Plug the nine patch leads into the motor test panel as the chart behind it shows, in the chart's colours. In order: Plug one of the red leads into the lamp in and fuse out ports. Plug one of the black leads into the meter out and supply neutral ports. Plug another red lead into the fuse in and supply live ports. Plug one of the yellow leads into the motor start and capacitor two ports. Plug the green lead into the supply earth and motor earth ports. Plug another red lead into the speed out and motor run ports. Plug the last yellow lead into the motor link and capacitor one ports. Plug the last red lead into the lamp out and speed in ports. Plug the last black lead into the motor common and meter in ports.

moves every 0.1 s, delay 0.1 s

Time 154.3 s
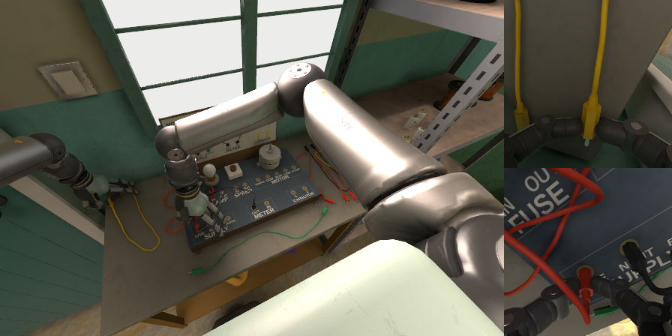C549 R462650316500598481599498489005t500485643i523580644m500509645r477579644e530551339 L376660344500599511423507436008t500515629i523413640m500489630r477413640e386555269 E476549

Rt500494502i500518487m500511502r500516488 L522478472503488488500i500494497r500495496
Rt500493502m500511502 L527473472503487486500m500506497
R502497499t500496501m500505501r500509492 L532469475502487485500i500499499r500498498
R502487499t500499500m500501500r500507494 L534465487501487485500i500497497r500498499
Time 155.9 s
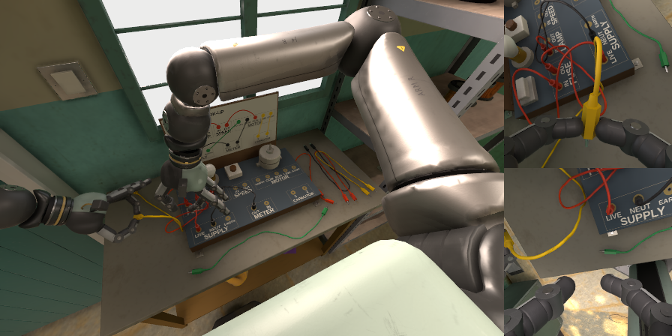C549 R460605306472595484594531516022t500479645i523602629m500519647r477603629e550530340 L433622307563571530507533406008t500515629i523406637m500489630r477404635e362558212 E476549

R476493482505491513500 L524493472494492482500
R482502487505491513500e498508502 L519495477493493482500
R489507492504492511500e502510503 L514496483494494485500
R496506496502496507500 L508498491497496491500
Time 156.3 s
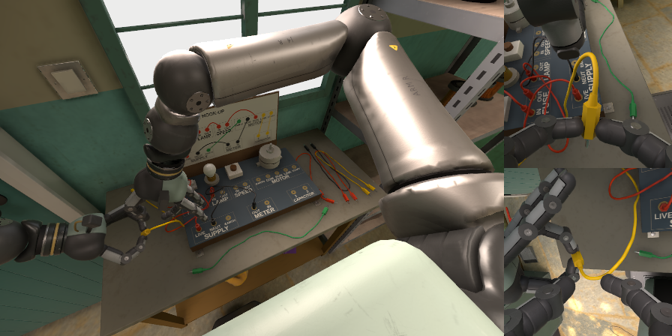C549 R450603300459590485585544529022t500479645i523602629m500519647r477603629e548531340 L441620297575558533524522406008t500515629i523406637m500489630r477404635e363559203 E476549

R500502499 L503499498499499497500
hold
hold
hold
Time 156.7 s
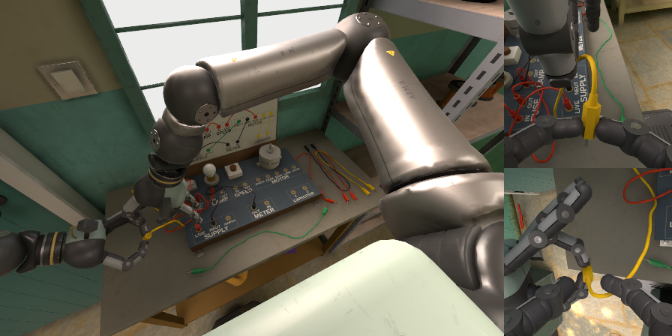C549 R449605299454588485581548533022t500479645i523602629m500519647r477603629e549533340 L443619295578553533529517406008t500515629i523406637m500489630r477404635e363560199 E476549

hold
hold
R500507497497501503500
R498515495495501506500
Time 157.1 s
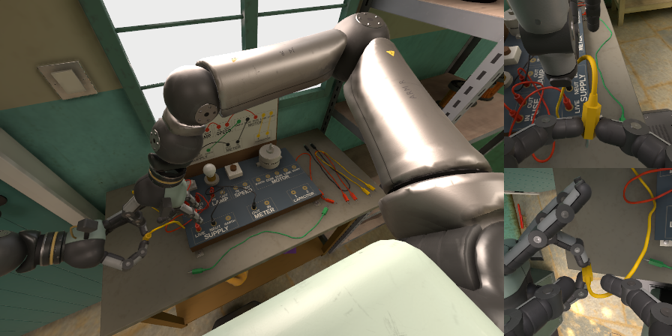C549 R449605299454588485581548533022t500479645i523602629m500519647r477603629e549533341 L443619295578553533529517406008t500515629i523406637m500489630r477404635e363560199 E476549

R497519492496501505500
R495516491
R495513490
R496508492 L501499498
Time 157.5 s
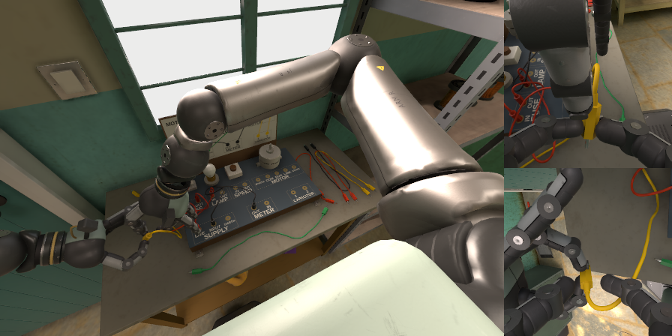C549 R446612296449584482579554529022t500479645i523602629m500519647r477603629e549541342 L443619295578553533529517406008t500515629i523406637m500489630r477404635e363560199 E476549

R499505495
hold
hold
Rt500502500m500498500
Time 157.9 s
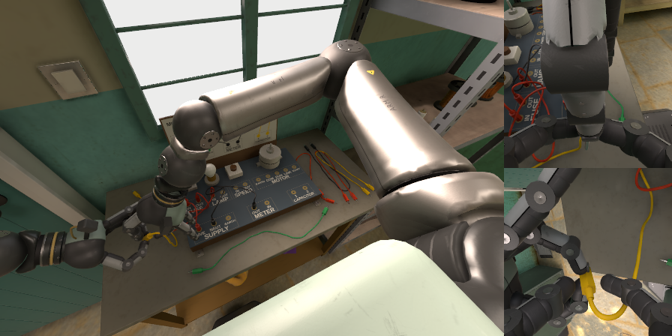C549 R445614294449584482579554529022t500479645i523602629m500519647r477603629e547543342 L443619295578553533529517406008t500515629i523406637m500489630r477404635e363560199 E476549

Rt500505500m500494500
hold
Rt500505500m500494500
Rt500505500m500494500
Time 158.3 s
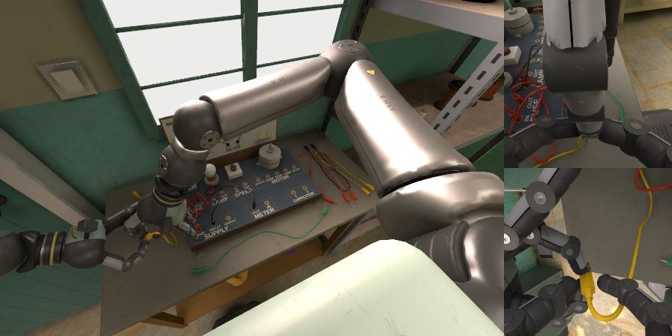C549 R445614294449584482579554529015t500482645i523602629m500515647r477603629e547543342 L443619295578553533529517406008t500515629i523406637m500490630r477404635e363560199 E476549

Rt500505500m500494500
Rt500501500m500498499
Rt500512495i500498502m500482491r500498502
Rt500522489i500494505m500467480r500496504
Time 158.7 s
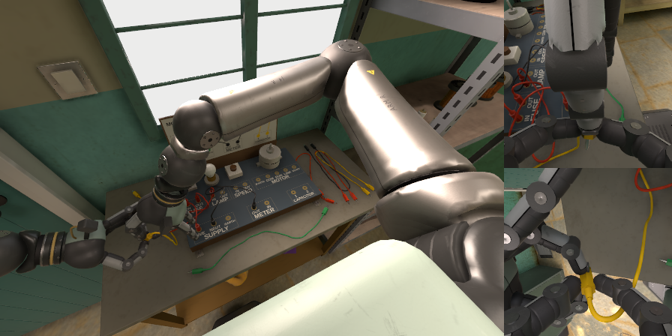C549 R445614294449584482579554529009t500485645i523602629m500512648r477603629e547543342 L443619295578553533529517406008t500515629i523406637m500490630r477404635e363560199 E476549

Rt500529483m500458470r500494505
Ri500494505m500459472r500494505
Ri500494505r500494505
Ri500493505r500494505
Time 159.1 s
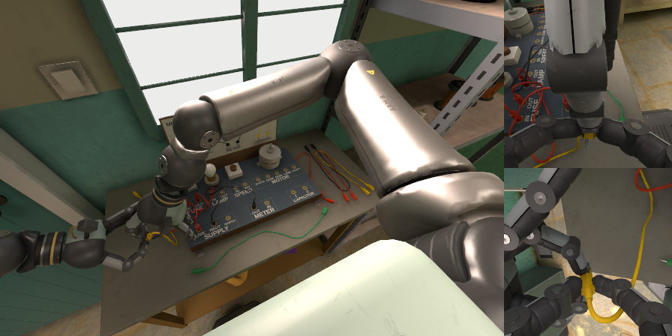C549 R445614294449584482579554529005t500487644i523597634m500510646r477597633e547543342 L443619295578553533529517406008t500515629i523406637m500490630r477404635e363560199 E476549

Ri500493505r500493505
Ri500493504r500493505
Ri500493504r500496503 Lt500498499i500496497m500504498
Ri500494504r500496502 Lt500499500i500498499m500501500
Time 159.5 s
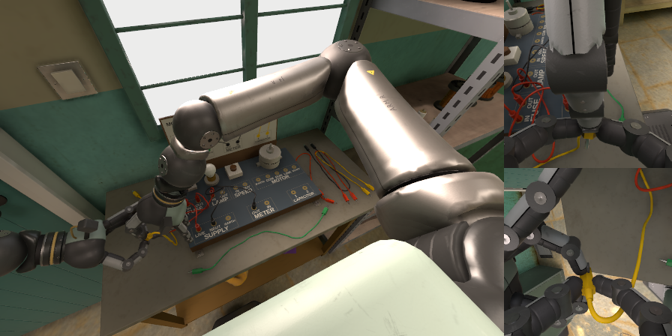C549 R445614294449584482579554529005t500487644i523588640m500510646r477589640e547543342 L443619295578553533529517406008t500515629i523406637m500490630r477404635e363560199 E476549

Ri500494503r500499500 Lt500501500i500501500m500499500
Li500501501
Ri500498501r500497502 Lt500501500i500502501
Ri500497501r500494503 Lt500502500i500499500m500499500
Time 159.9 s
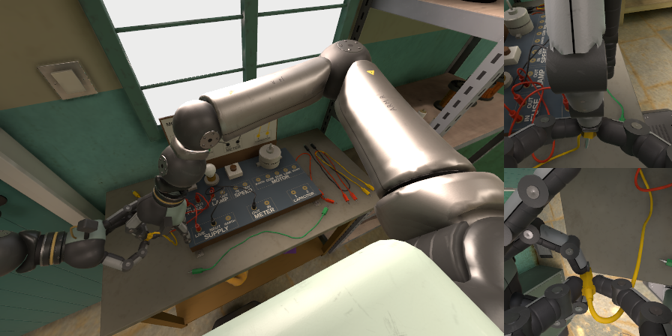C549 R445614294449584482579554529005t500488644i523581644m500510646r477587641e547543342 L443619295578553533529517406010t500516629i523406636m500488631r477404635e363560199 E476549

Lt500504500i500501501m500497500
Lt500506500i500495497m500493500r500498498
Rt500527485i500499500r500497501 Lt500504500i500494495r500496497
Lt500502500i500495496r500495496
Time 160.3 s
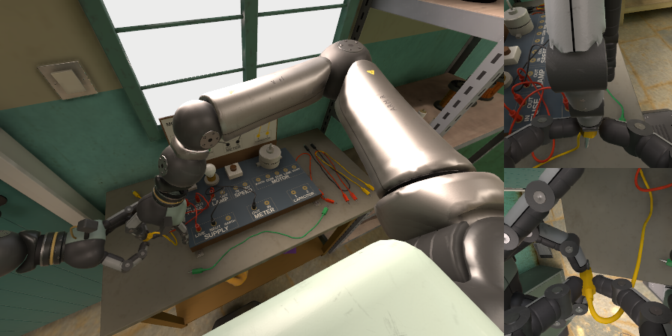C549 R445614294449584482579554529005t500488644i523578645m500510646r477581644e547543342 L443619295578553533529517406016t500519629i523407637m500486631r477404634e363560199 E476549

Rr500497501 Lr500496496
Li500496497r500498498
Li500496497r500497497
Li500496497r500497498
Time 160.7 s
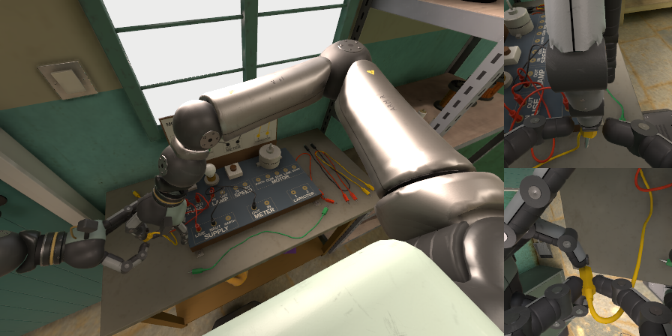C549 R445614294449584482579554529005t500488644i523578645m500510646r477578645e547543342 L443619295578553533529517406022t500521629i523403634m500481631r477401632e363560199 E476549

Li500496496
Li500496496r500497497
Lr500498498
R502498500 L500500499
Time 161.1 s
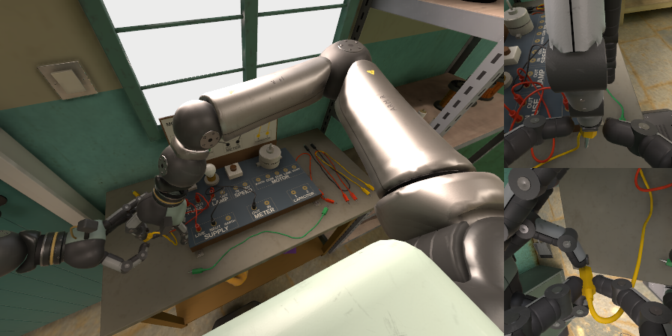C549 R445614294449584482579554529005t500488644i523578645m500510646r477578645e547543342 L443619295578553533529517406022t500521629i523399631m500481631r477399630e363560199 E476549

R505492501 L491502499
R509487502 L481505500501501501500
R510485502 L477507504503503507500
R509486502 L475509509505505514500
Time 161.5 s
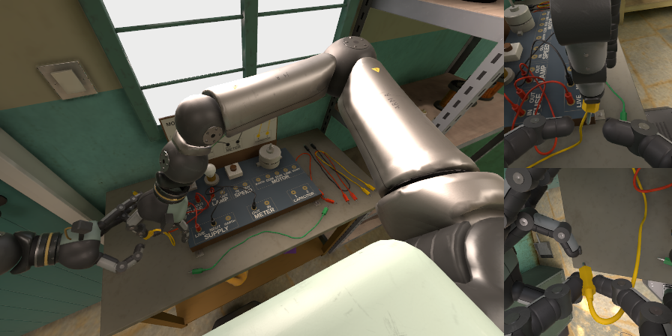C549 R447611295449584482579554529005t500488644i523578645m500510646r477578645e550541342 L438621295578553533528518406022t500521629i523398629m500481631r477398629e363560198 E476549

R506491502 L474510517506507517500
L473512522506508518500
L474512527506508518500
L474513530505509518500e500495539
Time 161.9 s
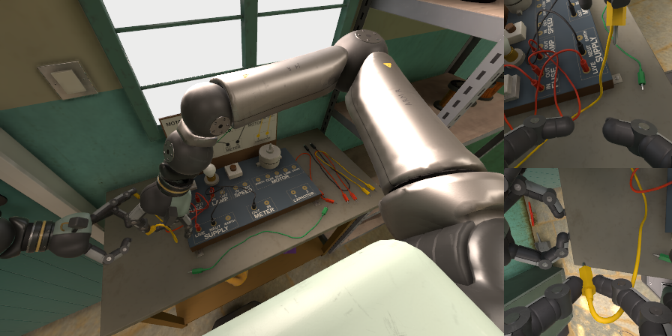C549 R449608296449584482579554529005t500488644i523578645m500510646r477578645e552539342 L426625301568567531514530406022t500521629i523397629m500481631r477397629e363559205 E476549

R502499499 L477513531504509517500e502492542
L479512532504509517500
L480512533504510517500
L480513534503511517500
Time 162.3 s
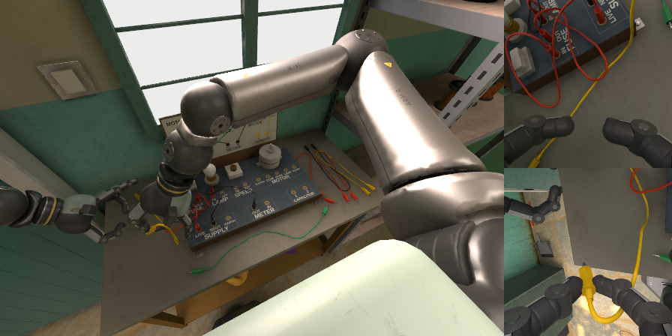C549 R449608296449584482579554529005t500488644i523578645m500510646r477578645e553539342 L415632315553580528492537408022t500521629i523397629m500481631r477397629e364556221 E476549

L480513534502511517500
L481514533502510517500
L482515533502511516500
L482516532501511516500e522493545
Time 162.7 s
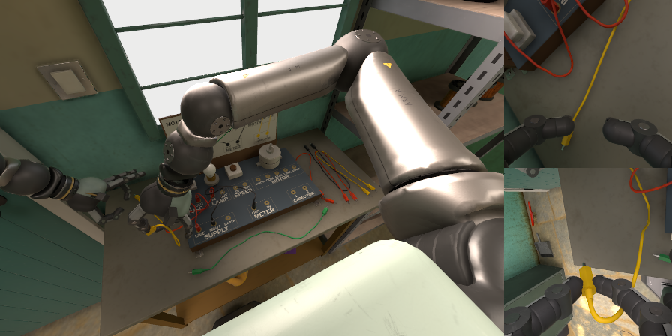C549 R449608295449584482579554529005t500488644i523578645m500510646r477578645e552539342 L405639331535591523465535413022t500521629i523397629m500481631r477397629e370554245 E476549

L482518531500511516500e524493546
L484521529500512516500
L488525524499512516500
L492527518498512515500
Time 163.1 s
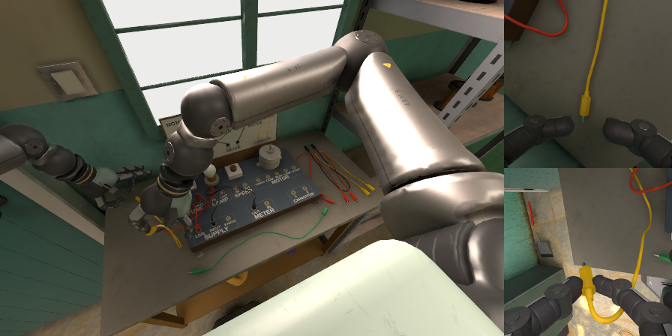C549 R449608295449584482579554529005t500488644i523578645m500510646r477578645e552539342 L397648344517597518443524421022t500521629i523397629m500481631r477397629e381553263 E476549

L494524516497513515500
L494518517497512514500
L494511519499507509500
L493506518
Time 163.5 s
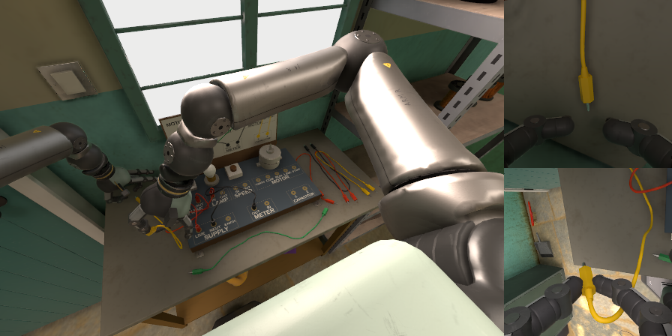C549 R449608295449584482579554529005t500488644i523578645m500510646r477578645e552539341 L393658352500599512427508433022t500521629i523397629m500481631r477397629e394556276 E476549

L495502510
L499500502500500500500
hold
hold
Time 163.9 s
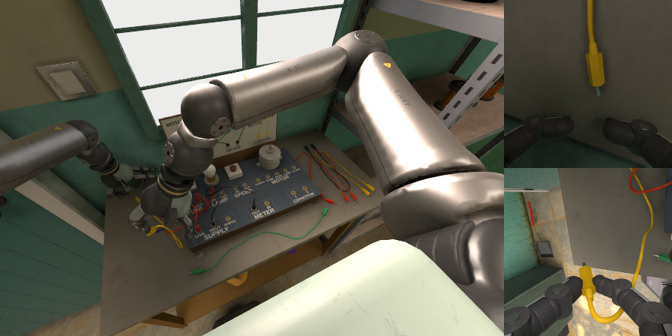C549 R449608295449584482579554529005t500488644i523578645m500510646r477578645e552539341 L391659356499599512426507433022t500521629i523397629m500481631r477397629e398558278 E476549

hold
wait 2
L500499497
hold
L501498498
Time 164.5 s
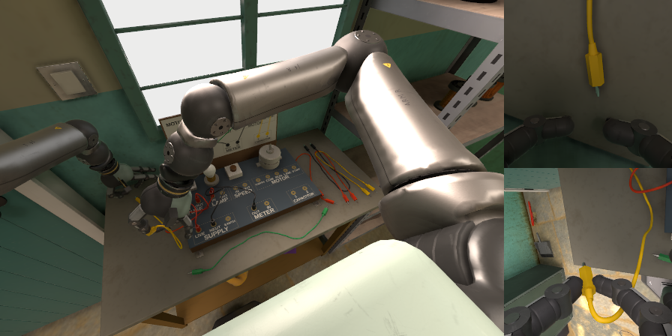C549 R449608295449584482579554529005t500488644i523578645m500510646r477578645e552539341 L391659356499599512426507433022t500521629i523397629m500481631r477397629e397558278 E476549

hold
L501499499
L503501496500497500500
L509503491500491500500
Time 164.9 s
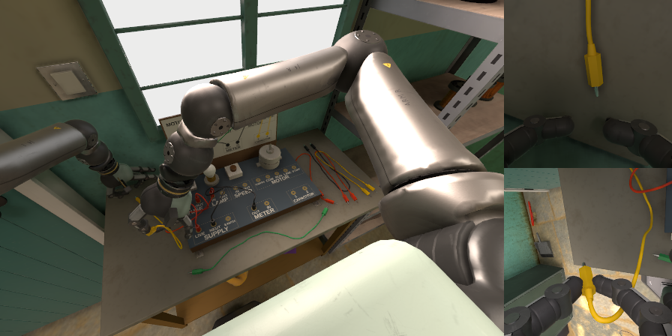C549 R449608295449584482579554529005t500488644i523578645m500510646r477578645e552539341 L391659356499599512426507433022t500521629i523397629m500481631r477397629e397558278 E476549

L513504487500487500500
L514505486500486500500
L510507489500489499500
L506510494
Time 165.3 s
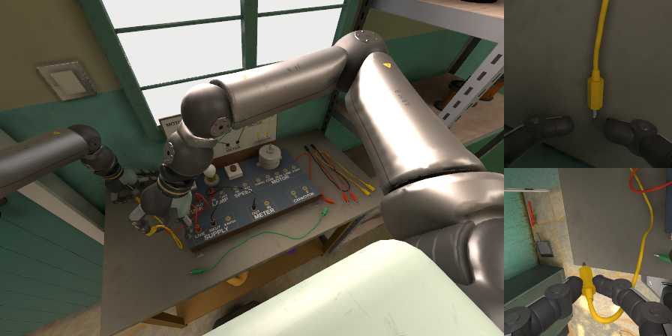C549 R449608295449584482579554529005t500488644i523578645m500510646r477578645e552539342 L395661352497599512438507422022t500521629i523397629m500481631r477397629e394559275 E476549

L502510498499499500500
L501508499
L501505499500500500500
hold
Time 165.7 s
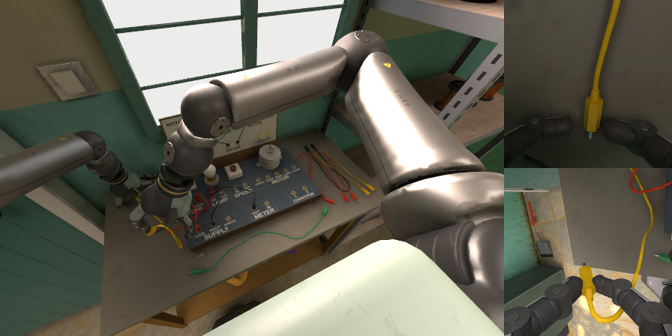C549 R449608295449584482579554529005t500488644i523578645m500510646r477578645e552539341 L397666350497599510442507419022t500521629i523397629m500481631r477397629e394562275 E476549

hold
hold
hold
L501500499
L501502499t500498500m500502500
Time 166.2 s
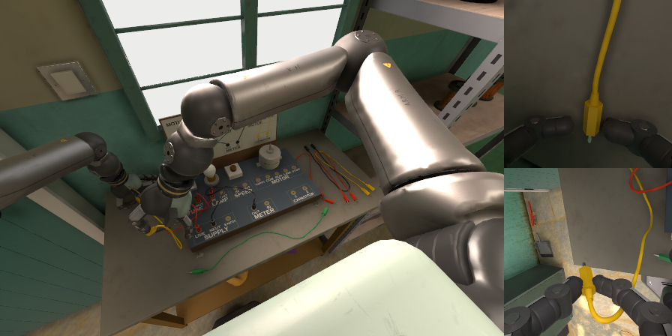C549 R449608295449584482579554529005t500488644i523578645m500510646r477578645e552539342 L397666351497599511442507419022t500521629i523397629m500481631r477397629e394562275 E476549

Lt500495500m500505500
Lt500495500
Lt500496500m500505500
Lt500496500m500505500
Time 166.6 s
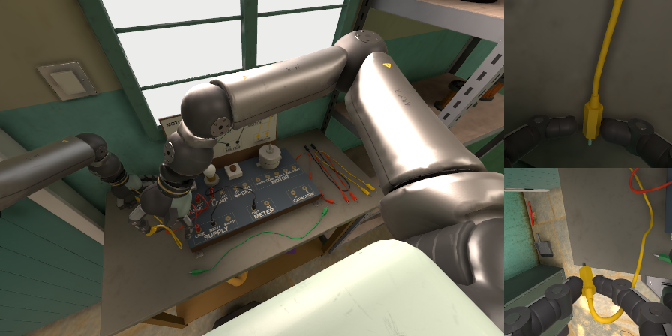C549 R449608295449584482579554529005t500488644i523578645m500510646r477578645e552539342 L397667351497599511442507419014t500517629i523397629m500485631r477397629e395563275 E476549

Lm500505500
Lt500499500m500505500
Lt500500499i500501501m500502498r500501501
Lt500498498i500504504m500505497r500506505
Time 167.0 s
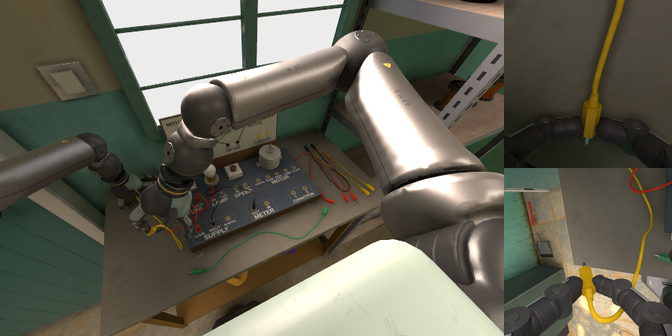C549 R449608295449584482579554529005t500488644i523578645m500510646r477578645e552539342 L397667351497599511442507419009t500516630i523397629m500489632r477397629e395563275 E476549

Li500506505
Lt500496498i500506505m500505498r500506505
L501496499i500506505r500506505
L501493499i500506505r500506505
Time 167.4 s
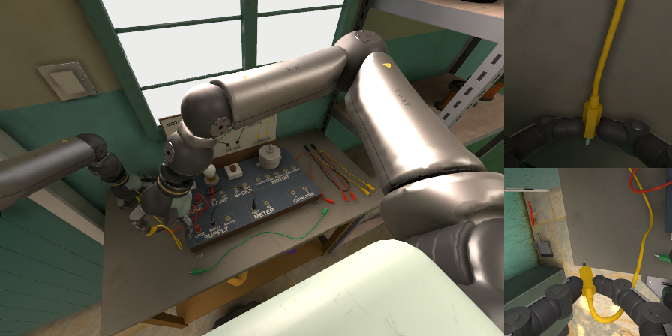C549 R449608295449584482579554529005t500488644i523578645m500510646r477578645e552539341 L397667350497599511442507419009t500516629i523403634m500489631r477403634e395563275 E476549

L500490499i500506505m500505497r500506504
L500490498i500502501r500502501
L501489498e501491501
L501489499i500499499r500502501e502492501
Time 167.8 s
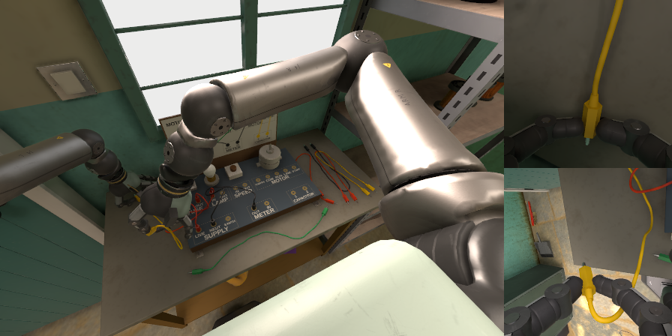C549 R449608295449584482579554529005t500488644i523578645m500510646r477578645e552539341 L397663350497599511442507419008t500516629i523408638m500489630r477409638e393559275 E476549

L501491500i500503502r500504503
Li500505503r500505503
hold
Lr500501500
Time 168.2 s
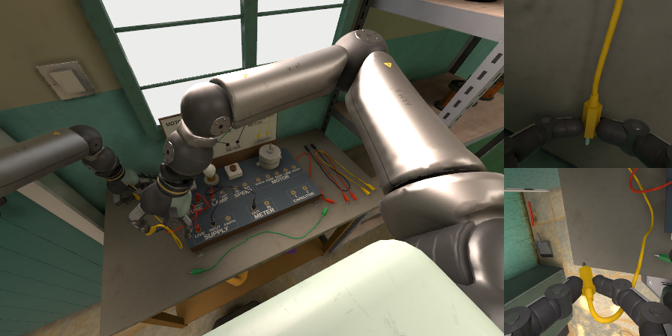C549 R449608295449584482579554529005t500488644i523578645m500510646r477578645e552539341 L397660351497599511442507419008t500516629i523412640m500489630r477414641e393558275 E476549

L500498498
L501489494i500497498r500496497
L502477491i500495497r500494496
L503467488500497496500i500494496r500493496
L503459485499495493500i500495496r500494497
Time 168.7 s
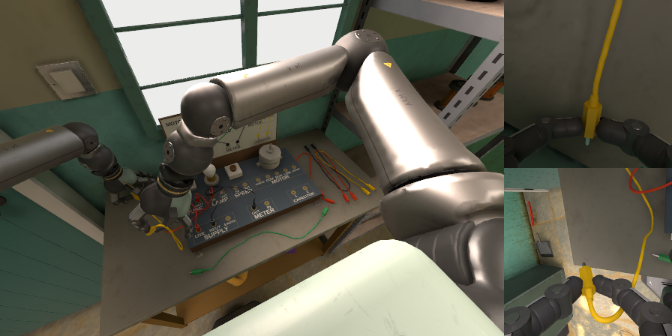C549 R449608295449584482579554529005t500488644i523578645m500510646r477578645e552539341 L397656349497599511442507419008t500516629i523411639m500489630r477411639e391555272 E476549

L504454483498495491500i500496497r500497498
L505448482498495491500r500499499e486476482
L506446481498494491500r500498498e488470481
R502498499 L508447480498494491500r500499499e492468483
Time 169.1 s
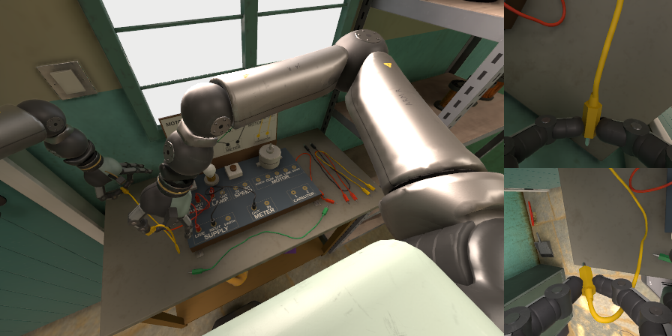C549 R449608295449584482579554529005t500488644i523578645m500510646r477578645e552539341 L399637342508599510449512415008t500516629i523405635m500489630r477406636e383546264 E476549

R507490500500500498500 L510447480497494491500e495464482
R513480501500500496500 L511448480497495491500e498463482
R519472505500500495500 L514448480497495491500e499468482
R526470508500500495500 L517450479497495491500e500472483
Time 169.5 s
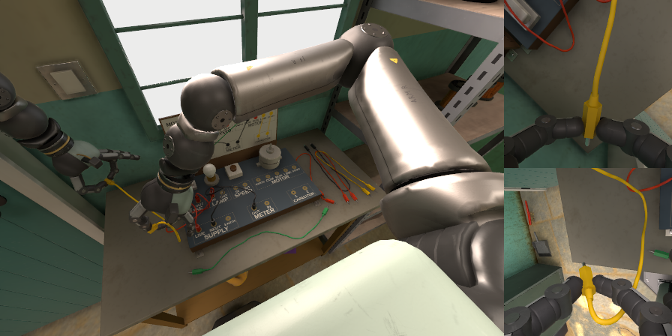C549 R452604295451585482580552529005t500488644i523578645m500510646r477578645e554535341 L402615334520598508458516410008t500516629i523405635m500489630r477404635e380531255 E476549

R534468513500500495500 L524453481497495491500e499482486
R540470517500500495500 L532458483496495491500e499490490
R544474522500499495500 L542466486496495491500e500495496
R545480525499499494500 L548474490496495492500e501498501
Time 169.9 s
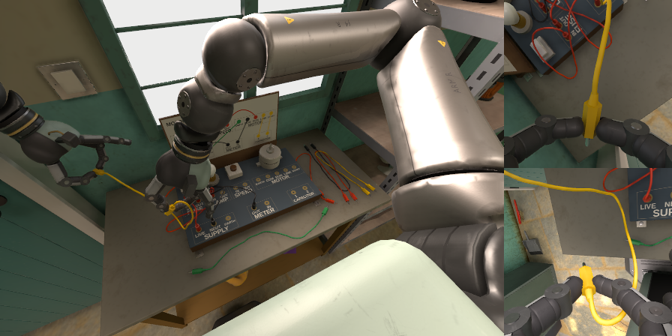C549 R465591301457589482584546529005t500488644i523578645m500510646r477578645e567527338 L412595326532595506468517407008t500516629i523405635m500489630r477404635e378522247 E476549

R546485527499500494500 L553482492496495491500e502502506
R546489528500500495500 L554488494496495491500
R546492529500499495500e536498486 L555492496496495491500
R546494530500499494500e533490482 L556494497496495491500
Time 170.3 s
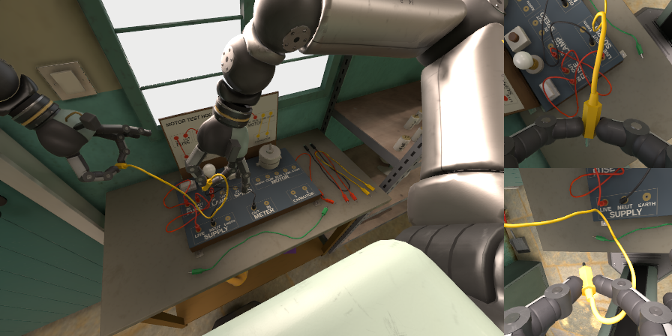C549 R484585313464591481587540529005t500488644i523578645m500510646r477578645e585526334 L434586323543590504477515404008t500516629i523405635m500489630r477404635e378523248 E476549

R543497532500500494500e528484480 L555496499496496491500
R542498533500500495500e523482479 L555499499496496491500
R540500534500500495500e516481481 L554501500495495491500
R539501536501500494500e509481484 L554503500495495491500
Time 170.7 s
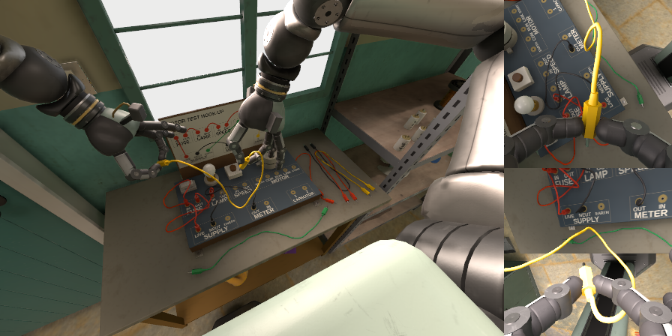C549 R504583327471594480589534530005t500488644i523578645m500510646r477578645e598520325 L458585323553584502486511402008t500516629i523405635m500489630r477404635e380527255 E476549

R537503537501500494500e502482488 L553505501496496492500
R536505539501500494500e497484492 L554507501496496492500
R535507540501500494500e492490499 L553510502495496491500
R533509541501500494500e488495505 L552514503495496491500
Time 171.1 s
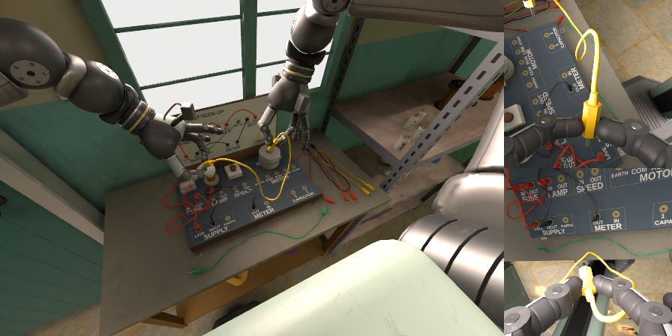C549 R522585346479596481592526530005t500488644i523578645m500510646r477578645e601512319 L485587323564577499494504400008t500516629i523405635m500489630r477404635e388537268 E476549

R532512541501500494500e484496508 L551519504495496491500
R530515541501500494500 L549523505495496491500
R527522539501500494500 L545527505495496492500
R525529536501500494500 L540530506495496492500
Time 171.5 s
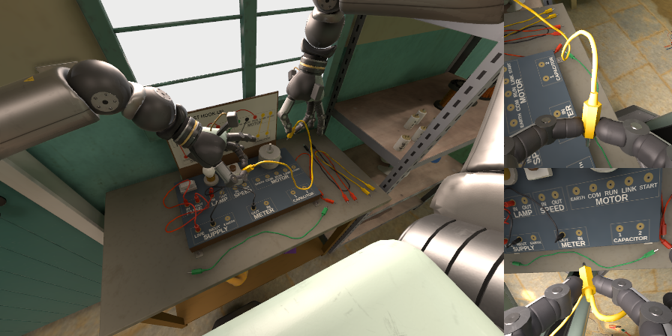C549 R535590362486597481593520530005t500488644i523578645m500510646r477578645e597512321 L505595325572569497499497400008t500516629i523405635m500489630r477404635e395546276 E476549

R522536530501500494500 L531531506495496492500
R518541525501500495500 L523529505495497492500e513531506
R513546520501499495500 L517525503494497492500e510528503
R510548515501500495500 L511520503494497492500e507525501
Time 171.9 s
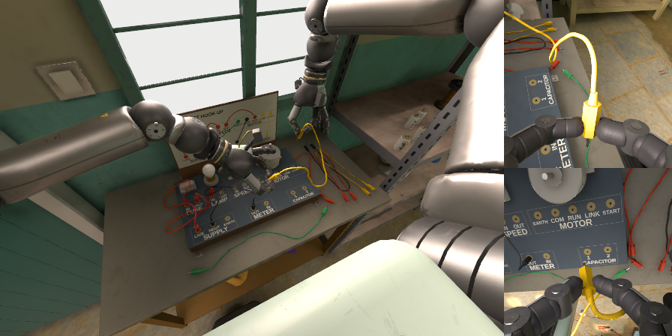C549 R545605376493598481595512530005t500488644i523578645m500510646r477578645e589516327 L519608328580560495503488401008t500516629i523405635m500489630r477404635e403561282 E476549

R507549510501500495500 L505511501497498495500
R504547507501500495500
R503543503501500495500e486526514
R501537501502500495500e489527512 L499499498
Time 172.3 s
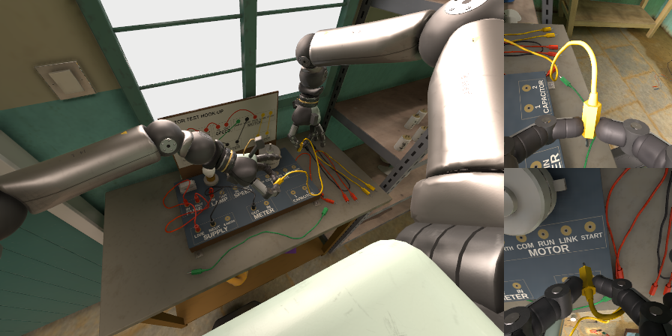C549 R549627382501598481595505530005t500488644i523578645m500510646r477578645e583526334 L523613329584553495505483402008t500516629i523405635m500489630r477404635e404567282 E476549

R500531500e493525509
R500523499501500499500
R500512499
hold
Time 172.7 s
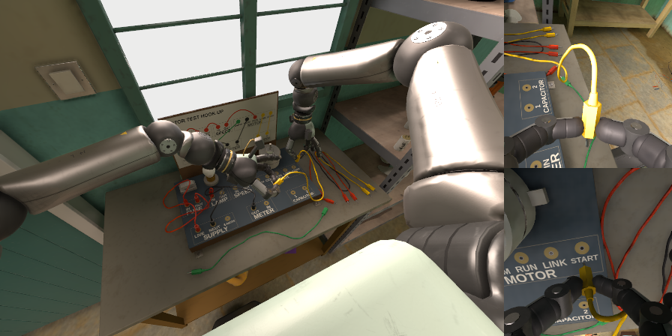C549 R549641383506598482595500531005t500488644i523578645m500510646r477578645e580536337 L523613329584553495505483402008t500516629i523405635m500489630r477404635e404568282 E476549

hold
hold
R500499498
hold
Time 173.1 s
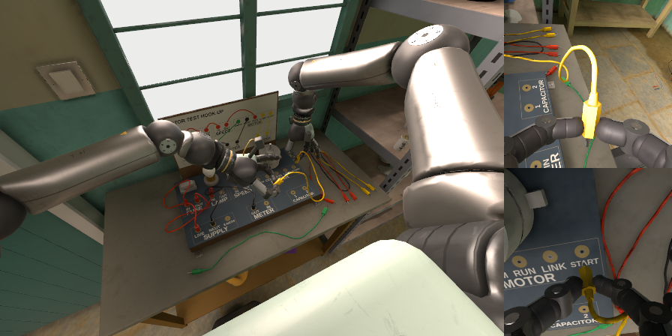C549 R549642383505598482595500531005t500488644i523578645m500510646r477578645e580536338 L523613329584553495505483402008t500516629i523405635m500489630r477404635e404567282 E476549

hold
L499499498
hold
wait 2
R497502499501500497500
